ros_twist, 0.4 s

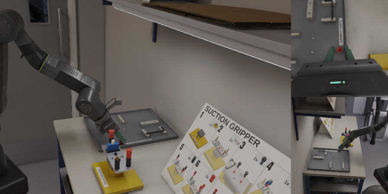R 476 -341 41, 57 -21 -80, -34 -94 0, 33. Base. Camera -212 -1095 644, 68 63 -38, 69 -72 6

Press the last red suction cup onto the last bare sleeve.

twist: {linear: {x: 0.000, y: 0.000, z: -0.011}, angular: {x: 0.00, y: 0.00, z: 0.00}}
gripper: {position: 0.030}
cmd_vel: {linear: {x: 0.000, y: 0.000}, angular: {z: 0.000}}
